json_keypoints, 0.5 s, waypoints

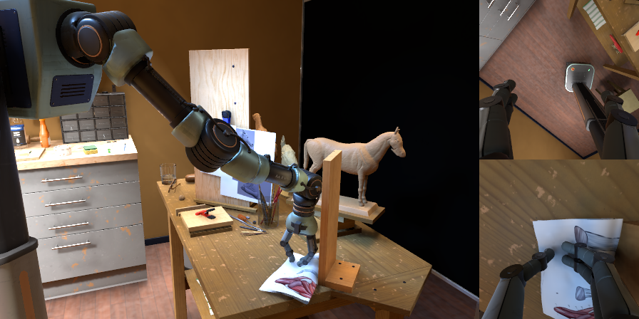R 387 -576 797, 0 8 -100, -4 -100 -8, 10, tips 0 -16 146, 12 12 146, -12 11 146. L 313 327 1297, 0 0 -100, 0 -100 0, 126, tips 0 75 145, 12 -74 147, -12 -74 147. Camera -561 -846 1353, 87 42 -25, 43 -90 -1
{"right": {"points": [386.2, -586.4, 916.7, 387.1, -561.4, 798.4, 386.0, -591.4, 795.9], "thumb": [0.0, -15.7, 145.6], "index": [11.5, 11.8, 145.9], "middle": [-11.5, 11.2, 145.6]}, "left": {"points": [313.7, 326.8, 1417.5, 313.5, 253.7, 1297.5, 313.5, 399.8, 1297.4], "thumb": [0.0, 75.2, 145.4], "index": [11.5, -74.1, 146.5], "middle": [-11.5, -74.1, 146.5]}}

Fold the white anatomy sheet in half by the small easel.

{"right": {"points": [383.8, -597.6, 915.2, 385.0, -568.0, 797.3, 383.4, -606.5, 794.0], "thumb": [0.0, -16.2, 145.2], "index": [11.5, 19.5, 148.0], "middle": [-11.5, 21.3, 148.5]}, "left": {"points": [313.9, 326.6, 1417.3, 313.7, 253.7, 1297.2, 313.8, 399.8, 1297.3]}}
